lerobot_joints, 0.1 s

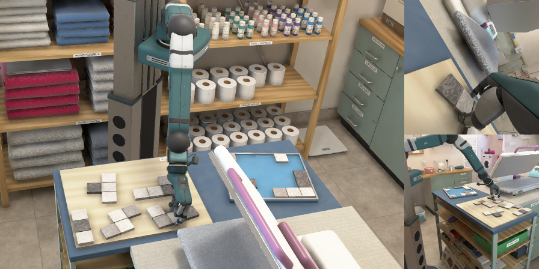R joints 61 68 79 -6 -25, 391 -592 884, -18 -21 -96, 76 -65 0, 25, tips 16 19 124, 15 74 125, 7 44 66. Torso joints 784. Base. Camera 907 -1768 2099, -30 77 -57, 90 42 10
{"j1.pos": 60.8, "j2.pos": 67.5, "j3.pos": 78.7, "j4.pos": -6.2, "j5.pos": -25.2, "grip.pos": 26, "thumb_x.pos": 16.4, "thumb_y.pos": 19.0, "thumb_z.pos": 124.0, "index_x.pos": 14.7, "index_y.pos": 74.5, "index_z.pos": 125.1, "middle_x.pos": 6.5, "middle_y.pos": 43.7, "middle_z.pos": 65.8, "t1.pos": 783.6, "forward.pos": 0.0, "left.pos": 0.0, "turn_left.pos": 0.0}

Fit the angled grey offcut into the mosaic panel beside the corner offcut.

{"j1.pos": 59.8, "j2.pos": 67.2, "j3.pos": 82.2, "j4.pos": -12.5, "j5.pos": -36.8, "grip.pos": 11, "thumb_x.pos": 16.5, "thumb_y.pos": 37.6, "thumb_z.pos": 120.2, "index_x.pos": 17.6, "index_y.pos": 53.6, "index_z.pos": 120.2, "middle_x.pos": 6.6, "middle_y.pos": 43.7, "middle_z.pos": 63.4, "t1.pos": 783.5, "forward.pos": 0.1, "left.pos": 0.0, "turn_left.pos": 0.0}
